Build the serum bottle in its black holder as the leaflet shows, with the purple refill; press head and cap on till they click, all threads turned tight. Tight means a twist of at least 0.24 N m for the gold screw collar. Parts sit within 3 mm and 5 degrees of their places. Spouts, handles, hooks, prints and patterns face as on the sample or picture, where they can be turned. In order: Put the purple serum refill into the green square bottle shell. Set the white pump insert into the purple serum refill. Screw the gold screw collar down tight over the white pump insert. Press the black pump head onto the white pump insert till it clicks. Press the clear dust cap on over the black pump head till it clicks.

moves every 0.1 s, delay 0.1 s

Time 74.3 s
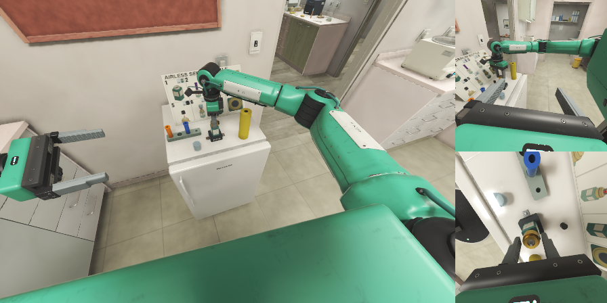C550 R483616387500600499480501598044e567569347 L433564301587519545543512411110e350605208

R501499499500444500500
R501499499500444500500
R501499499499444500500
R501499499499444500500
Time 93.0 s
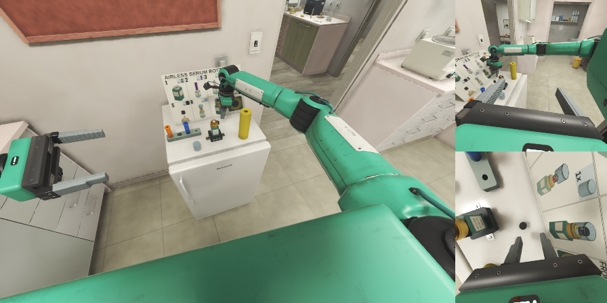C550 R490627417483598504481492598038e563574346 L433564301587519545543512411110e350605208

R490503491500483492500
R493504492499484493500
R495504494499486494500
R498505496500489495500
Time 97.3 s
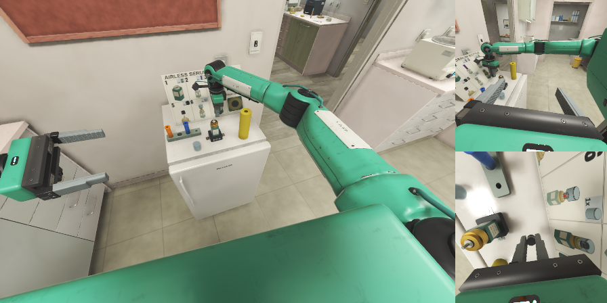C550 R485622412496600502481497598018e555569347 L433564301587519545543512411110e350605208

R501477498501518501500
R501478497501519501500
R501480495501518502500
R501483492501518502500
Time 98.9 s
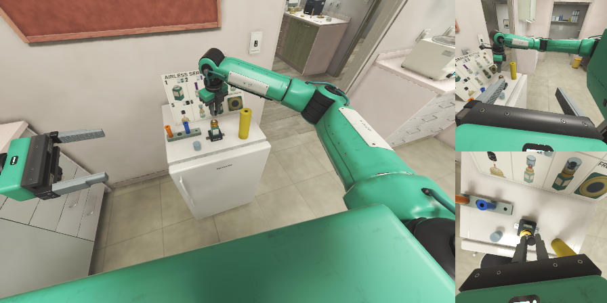C550 R485604390496599514578494562018e571567346 L433564301587519545543512411110e350605208

R501503488501512501500
R502503494501508501500
R502502498
R501501499500501500500
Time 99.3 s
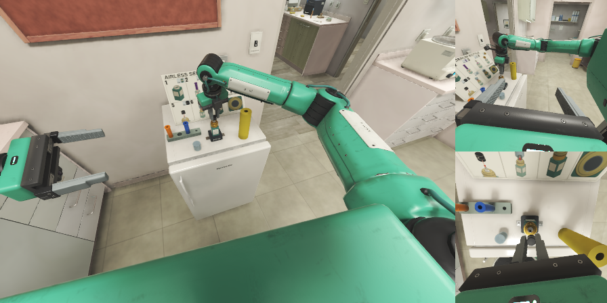C550 R485606385498599516588494547018e573568346 L433564301587519545543512411110e350605208

hold
hold
hold
R500499502500499500504
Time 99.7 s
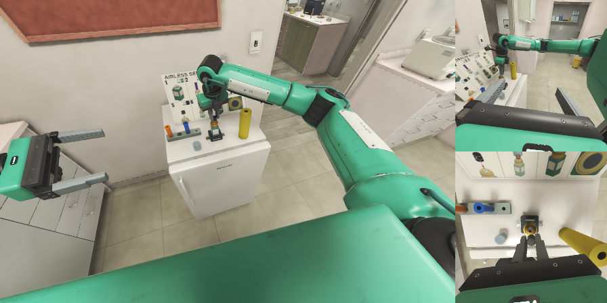C550 R485606385498599516589494546018e572569346 L433564301587519545543512411110e350605208

R498499505
R496499506501499500500
R497500506501498500492
R498502503
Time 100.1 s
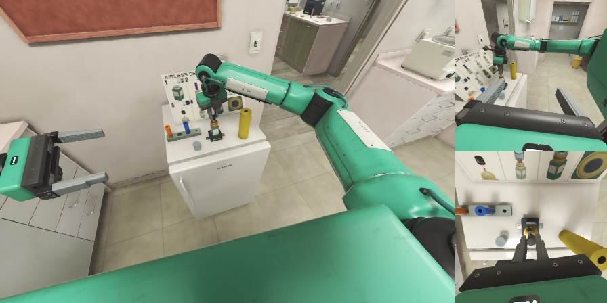C550 R483606387498599517588494547017e571568346 L433564301587519545543512411110e350605208

R500503501
R501505499
R501504499500502500500
R501503499500508501500
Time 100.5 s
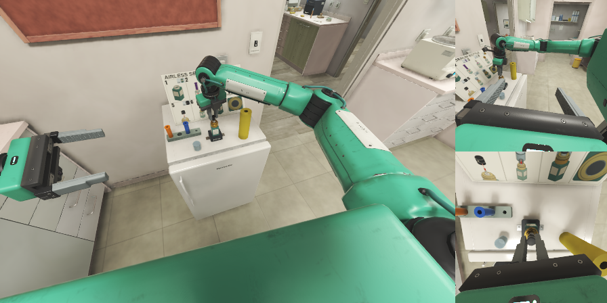C550 R483608387498599517587494548017e570569346 L433564301587519545543512411110e350605208

R501500500500515503500
R502500500500519504500
R502500500500520503500
R501501500500520503500
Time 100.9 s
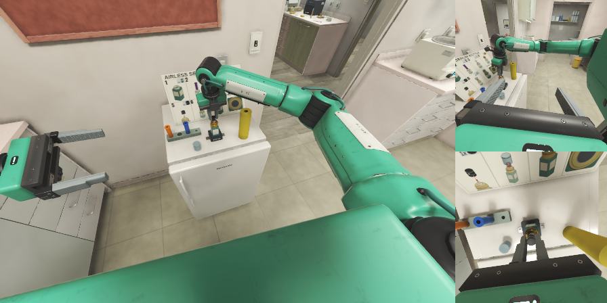C550 R483608388498599517596497528017e570570346 L433564301587519545543512411110e350605208

R501500500500520503500
R502499501500519503500
R502499501500519503500
R501500500500520503500
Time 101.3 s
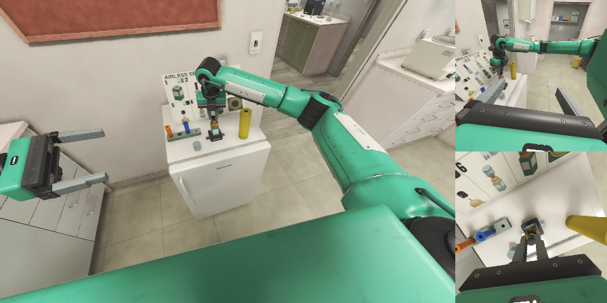C550 R483609388499599517600501500017e569572346 L433564301587519545543512411110e350605208

R501500500499519503500
R501500500496517502500
R502500500493514501500
R501501499490510500500
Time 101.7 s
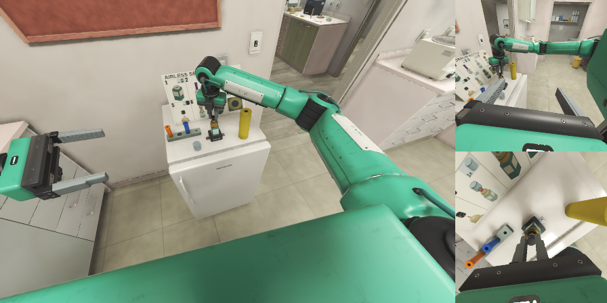C550 R483609389500599513596504474017e568573346 L433564301587519545543512411110e350605208

R501502498489507500500
R501505499493505500500
R501508499
R501510499
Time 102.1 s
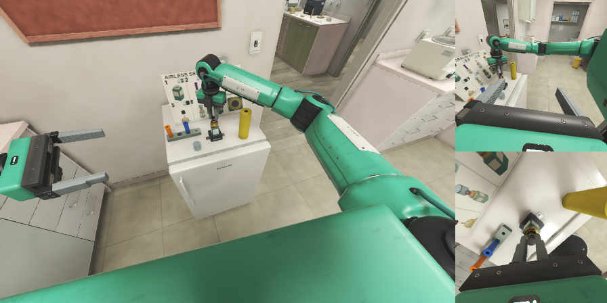C550 R483610388500600501593500464017e565574346 L433564301587519545543512411110e350605208

R501513499
R501517499
R501520499
R501521499
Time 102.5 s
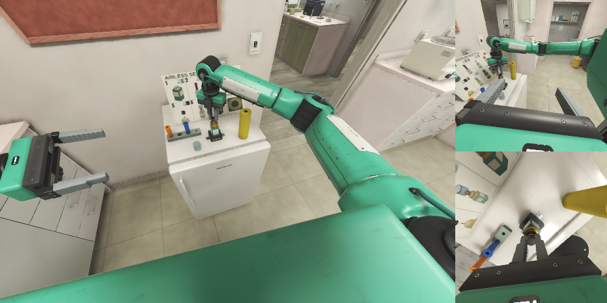C550 R483611389500600502593501464017e564574347 L433564302587519545543512411110e350605209

hold
hold
R501516499
R501510499
R501504499
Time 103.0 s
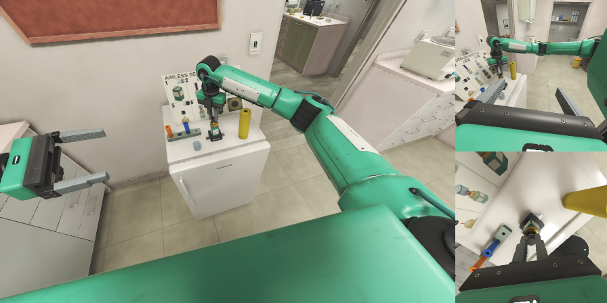C550 R483610389500600502593501464017e564574347 L433564302587519545543512411110e349605209

R501500499
R501498499
R501498499500499500516
hold
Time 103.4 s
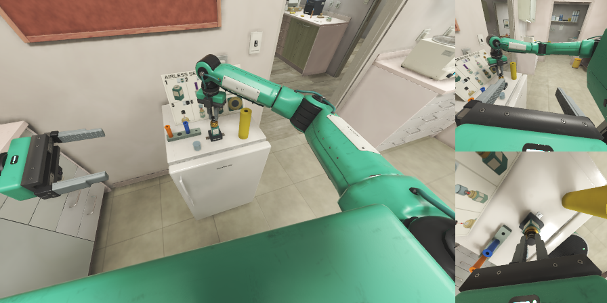C550 R483610388500600501593500464017e564574346 L433564302587519545543512411110e350605208

hold
hold
hold
hold
R501493499
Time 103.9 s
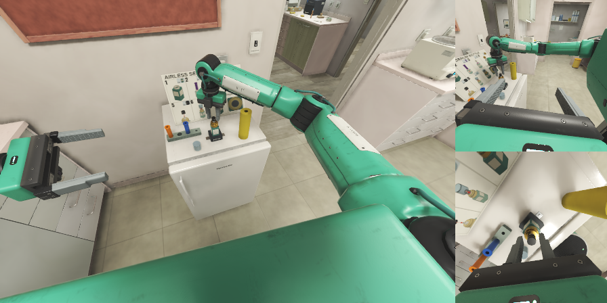C550 R483610388500600501594500465033e564573346 L433564301587519545543512411110e350605208

R500487498501500500507e500491501
R494488491505497500500e499489502
R487494483509493499505
R480501475512490498500
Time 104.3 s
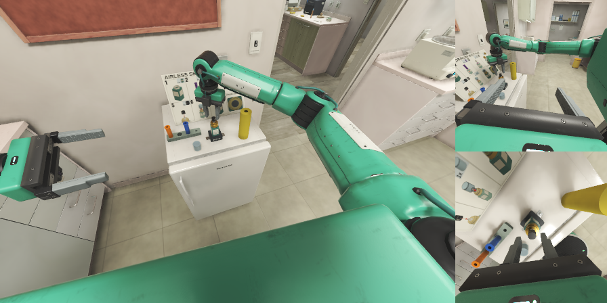C550 R481606386501600506595501467045e565571346 L433564301587519545543512411110e350605208

R476507471513489498505
R474512469513489498500
R475514471514489499505
R478517475514489499500
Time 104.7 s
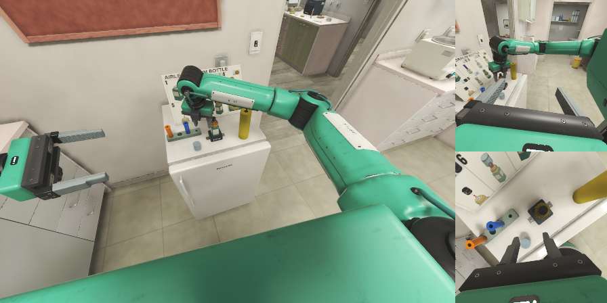C550 R471610374502597525598503483055e562571347 L433564301587519545543512411110e350605208

R483521479513490498500
R488525486512490498500
R492526491511491498500
R497522496509493499500
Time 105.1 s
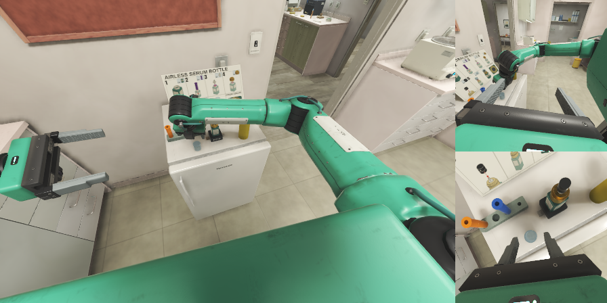C550 R464619367499591543600502498055e557574346 L434564302587519545543512411110e350605208

R500516498506495499500
R501507500
hold
hold
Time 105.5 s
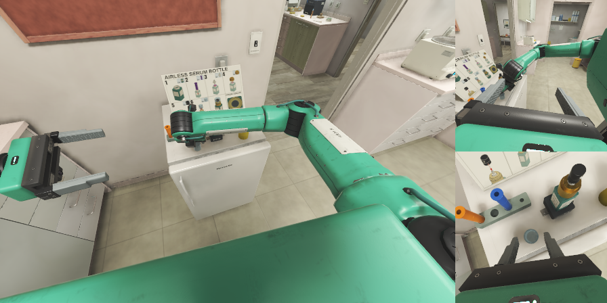C550 R463625367498587549600500504055e557577346 L433564302587519545543512411110e350605208

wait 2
R502505501
R501511503
R501518504500500501500
R500520505
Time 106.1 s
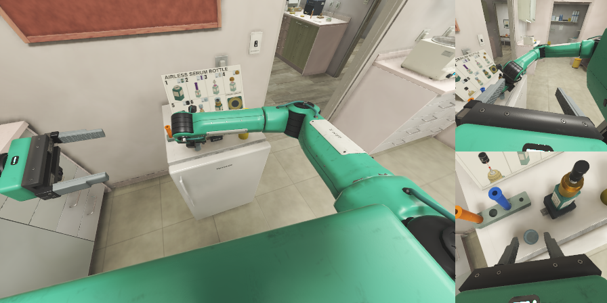C550 R463627367498587549600500503055e557578345 L433564302587519545543512411110e350605208

R501518505
R501513503501500500492
R501507501
R500502500
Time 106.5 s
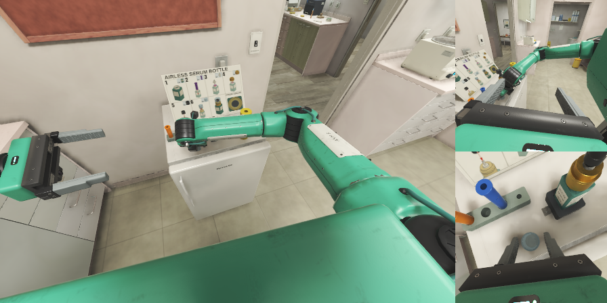C550 R463635369498587549600501503051e557582344 L433564302587519545543512411110e350605208

hold
hold
R501499499500500501484
hold
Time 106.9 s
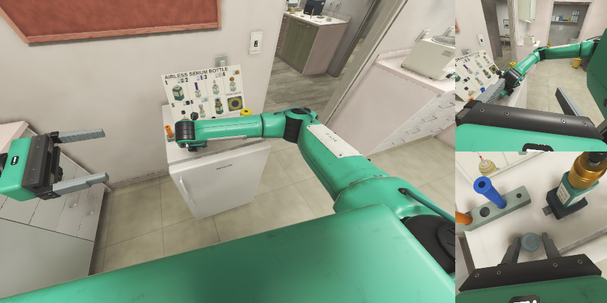C550 R463636370497587549600501503036e557583344 L433564302587519545543512411110e350605208

hold
hold
R501492500
R501483500500498500500
R501470500500495500500
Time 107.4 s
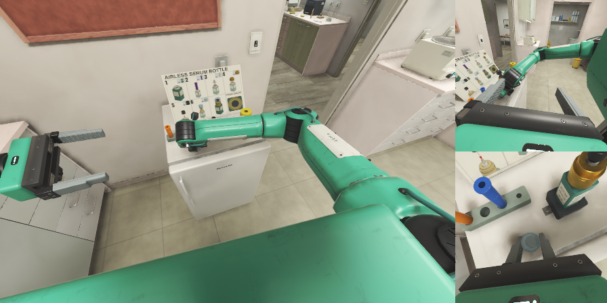C550 R463635370497587549600502503035e557582344 L433564302587519545543512411110e350605208

R502460500500493500500
R509454505500491500500
R519454511500489500500
R530461517500488500500
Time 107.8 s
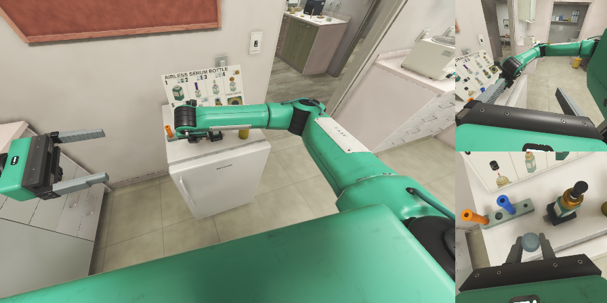C550 R464620371492587549599501513035e562574346 L434564301587519545543512411110e350605208

R536468521500489500500
R538475521500490500500
R535480520500490500500
R527489515500492500500e529492494
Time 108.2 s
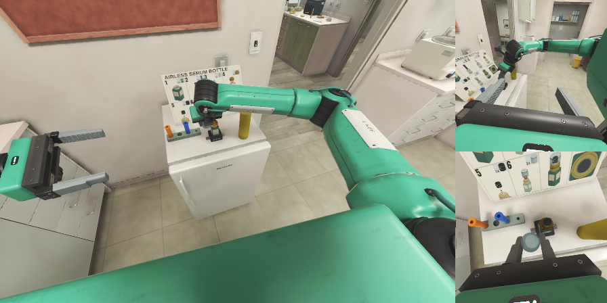C550 R477606378485587547596501529035e578567345 L433564301587519545543512411110e350605208

R517495510500495500500
R508498504
R503499501500499500500
hold
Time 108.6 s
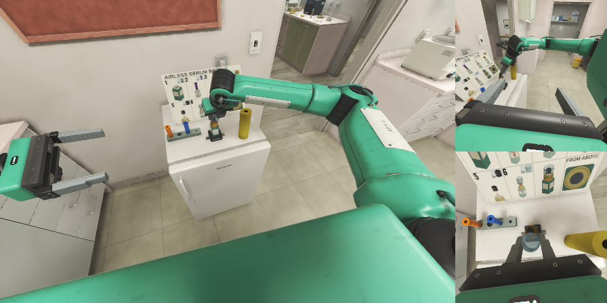C550 R485603383481587546593501537035e587565343 L433564302587519545543512411110e350605208

hold
hold
R498500505
R495500512500500500505
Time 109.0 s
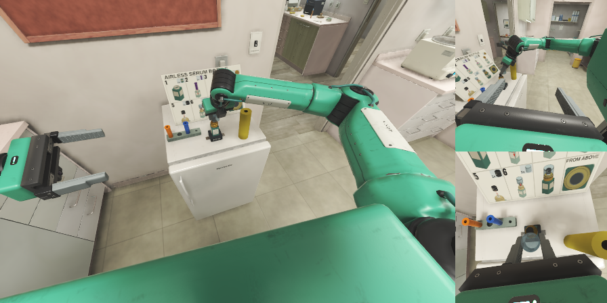C550 R485603383481587546593501537035e587565343 L433564302587519545543512411110e350605208

R494503515498500499500
R495506513497500498504
R497509508495500498500
R500510503495500498500
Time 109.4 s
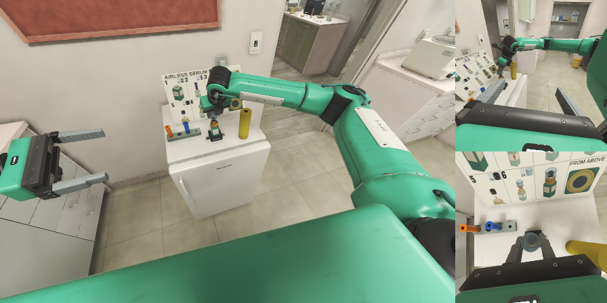C550 R483605389482589543593500537034e583565344 L433564302587519545543512411110e350605208

R501509500495500498500
R501508500495500498500
R501507500
R501506499498500499490
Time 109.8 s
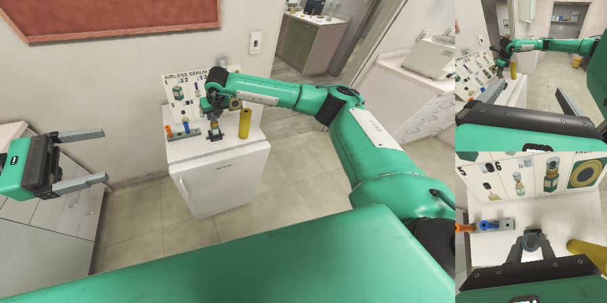C550 R482609390485592535593501538034e580566345 L433564301587519545543512411110e350605208

R502504497
R502501496501500500500
R502500496504500502500
R502501498507500503500
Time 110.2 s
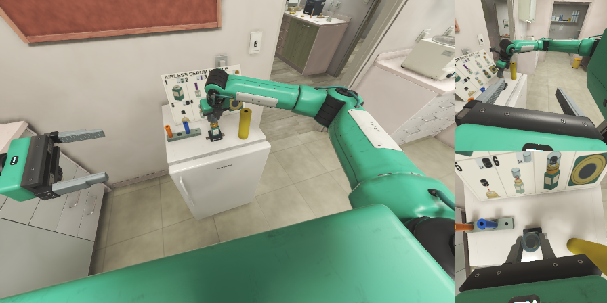C550 R483611389485592536593500537034e580567345 L433564301587519545543512411110e350605208

R502502499508500503500
R501501499508500503500
hold
hold
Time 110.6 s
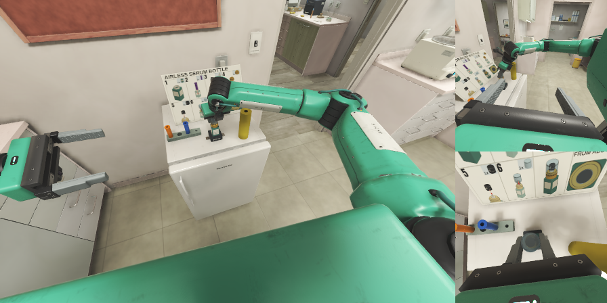C550 R483612389482587546593500537034e583569344 L433564301587519545543512411110e350605208

R501499500500500501500
hold
hold
R501502500
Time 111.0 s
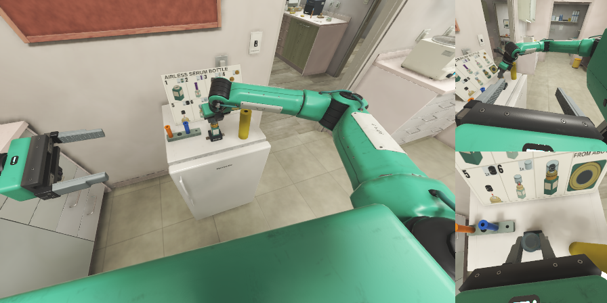C550 R483612389481587546593501537034e584569344 L433564301587519545543512411110e350605208

R500506500
R500509501
R500513501
R501517502
R501520502
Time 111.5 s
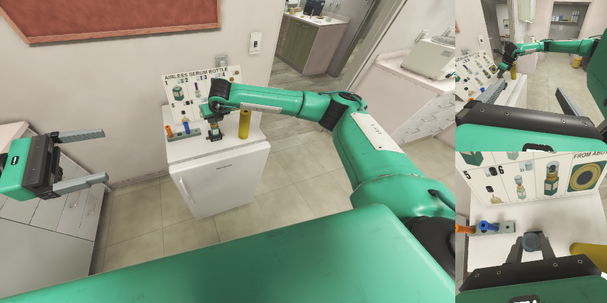C550 R482612390480586547593501537034e584570344 L433564302587519545543512411110e350605209

hold
hold
R501515502
R501510501
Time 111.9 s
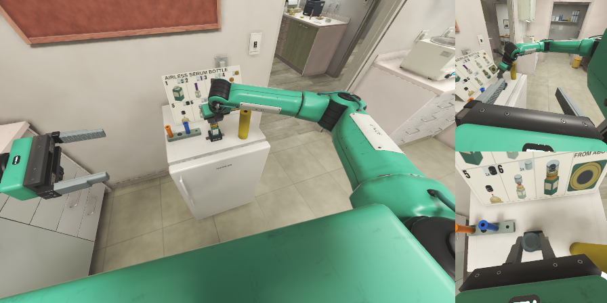C550 R482612391481586546593501537034e583570345 L433564302587519545543512411110e349605210

R501505500
R502499500
R501495499
R501493499
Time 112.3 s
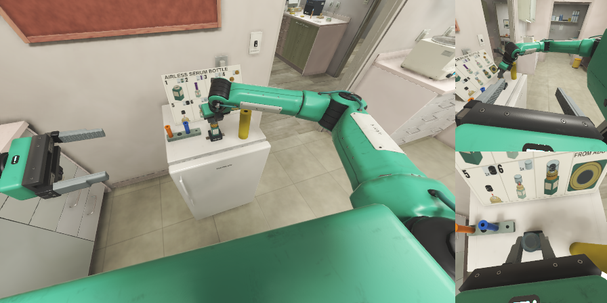C550 R483612390481587546593501537034e584570344 L433564302587519545543512411110e349605208

R501493499
hold
R501498499
hold
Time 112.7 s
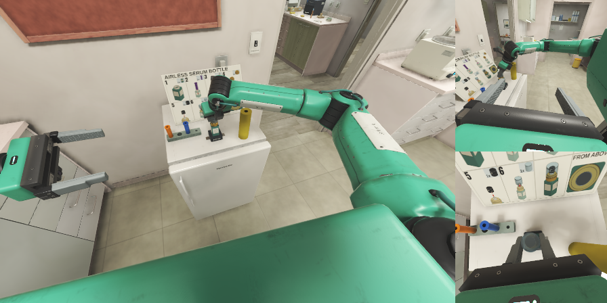C550 R483610389481587546593501537034e584569344 L433564301587519545543512411110e350605208

hold
R501500499e501498500
R501502499e501498500
R501503499
R501503499500500500517
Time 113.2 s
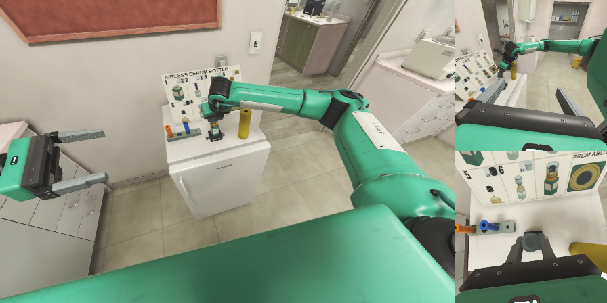C550 R483611389481587546593501537034e584568344 L433564301587519545543512411110e350605208

hold
hold
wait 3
R501492500
R502483500500500500512
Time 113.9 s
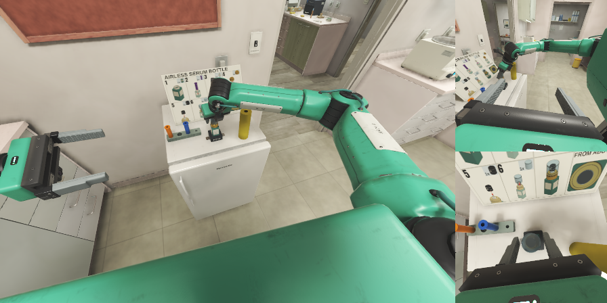C550 R483612389481587546593501537051e584569344 L433564301587519545543512411110e350605208

R506470498
R512463496500500500520
R526463492
R538468488500500500506
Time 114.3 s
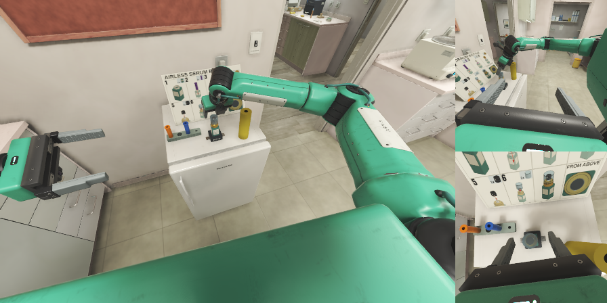C550 R485602389481587546593500537073e586564344 L433564301587519545543512411110e350605208

R545473487
R542478487500500500504
R532484490
R520489493
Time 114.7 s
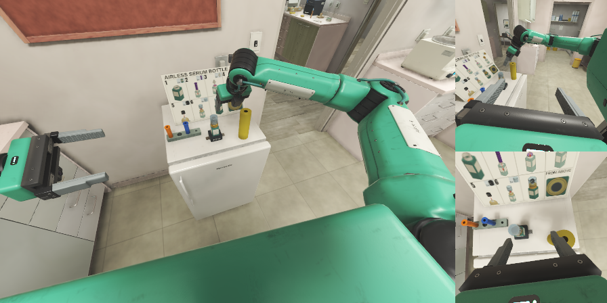C550 R501590384481587546593500538083e601559338 L433564301587519545543512411110e349605208

R510494497
hold
hold
hold
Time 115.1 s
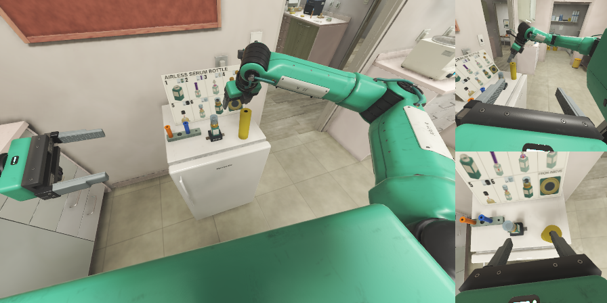C550 R507587382481587546593500538083e606558336 L433564302587519545543512411110e350605208

hold
hold
hold
hold
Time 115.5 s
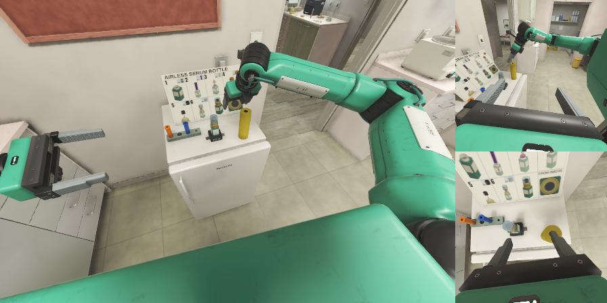C550 R507587382481587546593500538083e606558336 L433564302587519545543512411110e350605208

hold
hold
hold
hold
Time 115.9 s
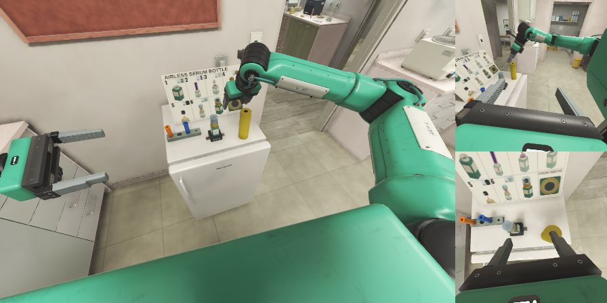C550 R507587382481587546593500538083e606558336 L433564302587519545543512411110e350605208

done
